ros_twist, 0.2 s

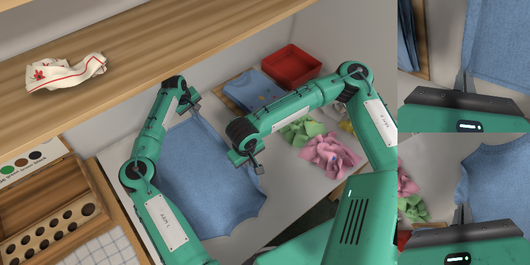R 445 -16 118, 3 -20 -98, -13 97 -20, 3. L 780 40 50, 4 -34 -94, -13 93 -34, 4. Base. Camera 77 269 938, 55 -18 -81, -40 -91 -7

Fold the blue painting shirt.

right_twist: {linear: {x: 0.002, y: -0.063, z: -0.002}, angular: {x: 0.01, y: 0.00, z: -0.05}}
right_gripper: {position: 0.002}
left_twist: {linear: {x: 0.004, y: -0.080, z: -0.002}, angular: {x: 0.01, y: 0.01, z: -0.04}}
left_gripper: {position: 0.002}
cmd_vel: {linear: {x: -0.001, y: 0.037}, angular: {z: 0.07}}
